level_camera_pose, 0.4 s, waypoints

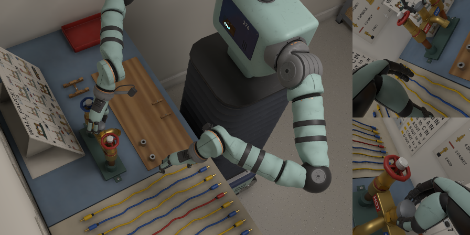R -125 1280 719, 2 100 1, -49 1 -87, 29, tips 13 18 104, 20 59 105, 4 59 105. L 121 1304 596, 0 100 0, 98 0 18, 71, tips 13 2 105, 20 -81 105, 5 -81 105. Base. Camera 1458, 8 86 51, 100 -9 0
R469820430502600501451501413029t500500500i500500500m500500500 L530826399500600500598500518071t500500500i500500500m500500500 B500500500

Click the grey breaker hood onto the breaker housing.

R468819430502600501451502413014t501518496i499493499m500492498 Lm500501500
